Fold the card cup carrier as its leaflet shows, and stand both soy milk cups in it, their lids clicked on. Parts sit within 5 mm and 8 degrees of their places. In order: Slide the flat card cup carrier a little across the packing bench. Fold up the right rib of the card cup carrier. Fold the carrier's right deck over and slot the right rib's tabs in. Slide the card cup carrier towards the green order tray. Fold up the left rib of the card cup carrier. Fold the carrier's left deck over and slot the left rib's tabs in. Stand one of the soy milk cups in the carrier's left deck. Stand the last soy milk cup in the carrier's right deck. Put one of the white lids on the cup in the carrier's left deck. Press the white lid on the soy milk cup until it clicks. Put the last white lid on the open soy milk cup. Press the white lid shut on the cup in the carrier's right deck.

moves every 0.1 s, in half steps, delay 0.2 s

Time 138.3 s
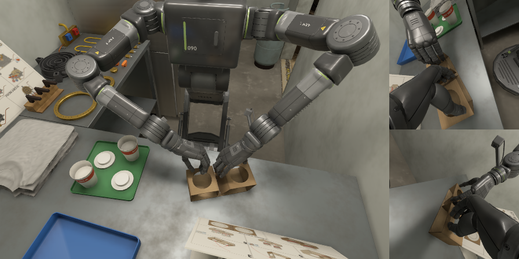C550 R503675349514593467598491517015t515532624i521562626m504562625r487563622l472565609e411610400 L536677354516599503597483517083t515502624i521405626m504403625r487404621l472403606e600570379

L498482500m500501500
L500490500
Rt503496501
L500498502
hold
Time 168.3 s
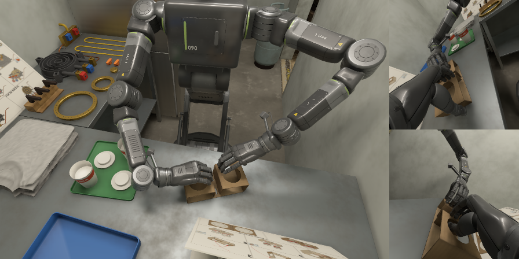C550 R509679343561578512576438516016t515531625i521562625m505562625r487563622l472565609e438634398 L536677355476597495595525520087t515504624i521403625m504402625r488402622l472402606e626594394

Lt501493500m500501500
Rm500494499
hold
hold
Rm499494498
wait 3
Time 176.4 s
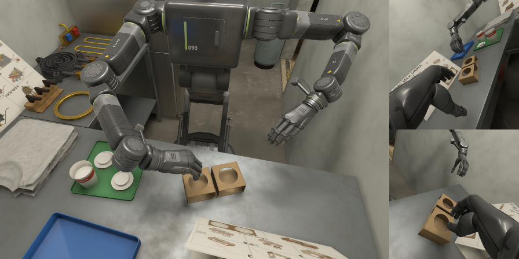C550 R495658337524597505595476520015t516532625i521562625m504562625r487563622l472565609e425611393 L576655369467591475573541555090t515505624i521401625m504401625r487401622l473404606e648600457

hold
hold
hold
Rt499499500i500502500m500501500
Rt499490502i501513503m500508502r500495497l500499500
Rt499474502i502525502m501522503r502482484l504488494
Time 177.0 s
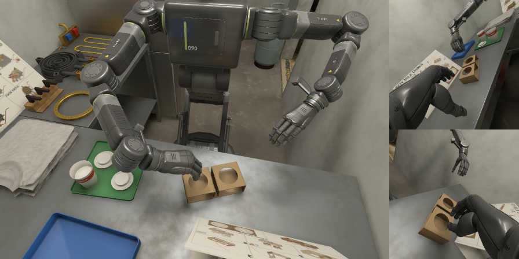C550 R495658337524597505595476520016t515531625i521562625m504562625r487563622l472565609e425611393 L576655369468591476573540555090t515505624i521401625m504401625r487401622l473404606e648600457

Rt500464499i503535499m502532502r502478466l507477479
Rt501468496i502527497m502530499r501486456l506476461
Ri501517497m502523497r501497465l503490462
Ri500507498r500501483l500499477
Ri500503499r500500494l500501490
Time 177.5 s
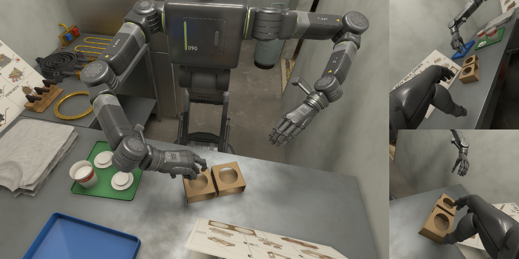C550 R495658337524597505595476520096t515491624i524603625m506601627r490540573l479538571e425611393 L576655369468591476573540555090t515505624i521401625m504401625r487401622l473404606e648600457

Rr500500498l500500496
Rr500500498l500500498
Rl500500498
hold
hold
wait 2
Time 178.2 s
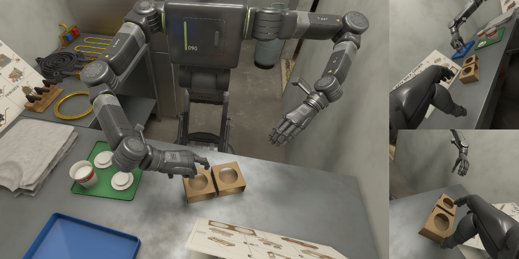C550 R495658337524597505595476520096t515488623i524604625m507606625r490540566l478539559e425611393 L576655369468591476573540555090t515505624i521401625m504401625r487401622l473404606e648600457

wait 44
R491496507t500504502i500497501m500497500
R479494514498502500500t500507502i500499500m500499500
R459494528496502500500t500511503i500497501m500497501r500500499l501500499
R440494542492502503500t500501500i500499500m500496500r501500500l501500500e424492540
R421494554488504505500t500503501i500501500m500497500e407484554
R412496561485504508500t500508501i500499500m500496500r500501498l500500498
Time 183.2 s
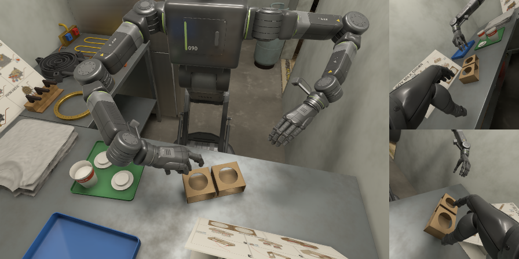C550 R487658342522597502595478520090t515497625i523600626m506603626r490540565l479539559e414611398 L576655369468591476573541555090t515505624i521401625m504401625r487401622l473404606e648600457

R408498565483506508500t500497500i500503499m500499500r499500500l500500501
R410498565483506508500l500500501
R410498563481506508500
R410500563481506508500m500501500e430482600
R406500566481506510500e436474605
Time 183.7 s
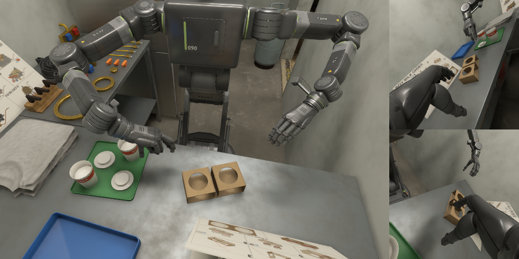C550 R464657358515598485598488517091t515493625i523598627m506600626r490540566l479539560e390607420 L576655369468591476573541555090t515505624i521401625m504401625r487401622l473404606e648600457

R410500563483506510500e446476608
R417500559485504508500e460480600
R429500549487504507500
R451502533490502505500
R472500517494502503500
